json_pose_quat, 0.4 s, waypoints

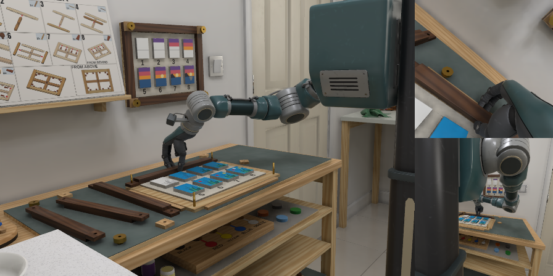R 568 122 41, 1 0 -100, 100 3 1, 22, tips 15 28 124, 24 65 125, 6 65 125, -10 38 58, -22 41 51. Base. Camera -322 891 357, 68 -70 -19, -72 -69 -4
{"arm": {"position": [0.568, 0.122, 0.041], "rotation": [0.004, 0.697, 0.717, 0.002], "gripper": 0.022, "thumb": [0.015, 0.028, 0.124], "index": [0.024, 0.065, 0.125], "middle": [0.006, 0.065, 0.125], "ring": [-0.010, 0.038, 0.058], "little": [-0.022, 0.041, 0.051]}, "base": [0.000, 0.000, 0.000]}

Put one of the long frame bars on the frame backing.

{"arm": {"position": [0.568, 0.122, 0.040], "gripper": 0.023, "thumb": [0.015, 0.027, 0.124], "index": [0.023, 0.066, 0.125], "middle": [0.005, 0.066, 0.125], "ring": [-0.010, 0.038, 0.059], "little": [-0.021, 0.040, 0.051]}}
